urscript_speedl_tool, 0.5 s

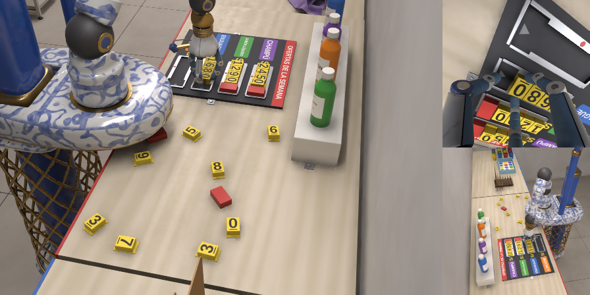R -56 909 1303, -1 100 0, 23 1 97, 47, tips 0 -39 147, 26 11 150, -25 11 150. Base. Camera 945, 0 68 73, 100 0 0

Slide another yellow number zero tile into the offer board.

speedl(in_tool([0.000, -0.001, -0.014, 0.00, 0.00, 0.00]), a=5)
rq_move(163)
set_thumb([0.000, -0.004, 0.000])
set_index([0.028, 0.005, 0.005])
set_middle([-0.028, 0.005, 0.006])
set_base([0.000, 0.000, 0.000])
